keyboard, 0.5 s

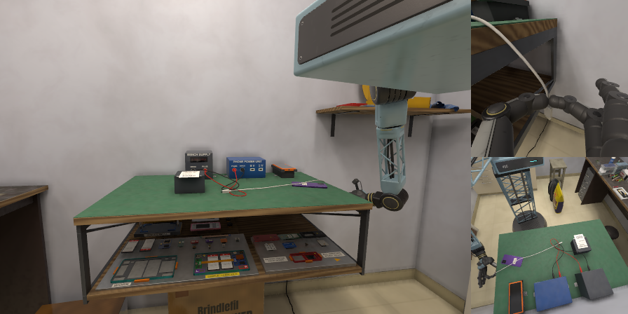R 520 368 1071, -50 34 80, 86 8 51, 0, tips 0 -13 158, 30 95 177, 0 8 160, -30 108 170. Camera 1076, 0 12 99, 100 -1 0

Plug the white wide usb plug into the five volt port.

> d20 r16 s1
